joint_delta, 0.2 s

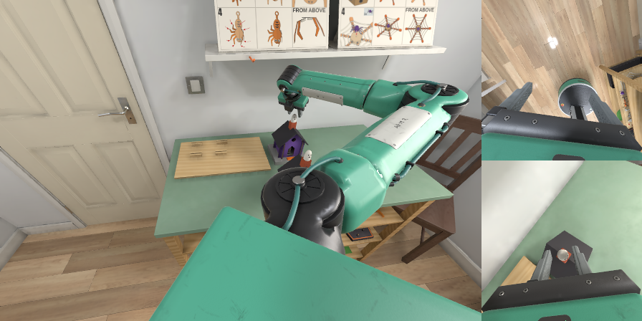R joints 75 123 -79 103 -117 83 86, 195 -858 246, -12 -56 -82, -98 21 0, 40. L joints 113 54 -100 94 -76 98 -140, 598 343 321, 0 0 -100, 0 -100 0, 110. Torso joints 641. Base. Head -64 41. Camera 90 -77 619, 33 -68 -66, -90 -44 0

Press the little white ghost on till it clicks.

R503516522521508524494500 L501500500500501501500500 T499
